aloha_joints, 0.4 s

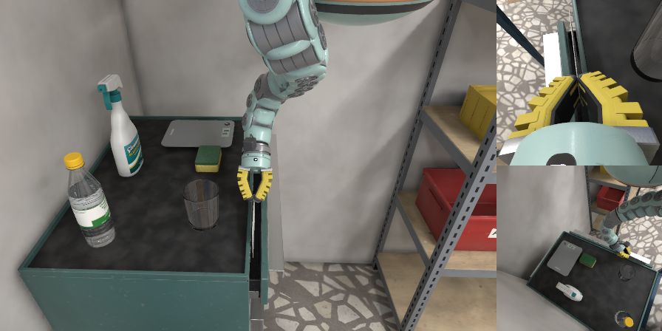R joints 58 -7 30 12 -72 32 -154, 193 -62 1005, 56 51 -65, 68 -73 2, 0. Torso joints 924. Camera 618 383 1522, -55 -60 -57, -73 68 -1
[1.017, -0.130, 0.519, 0.212, -1.251, 0.561, -2.696, 0.00, 0.924]

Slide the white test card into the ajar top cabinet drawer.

[0.975, -0.123, 0.494, 0.193, -1.282, 0.556, -2.736, 0.00, 0.924]
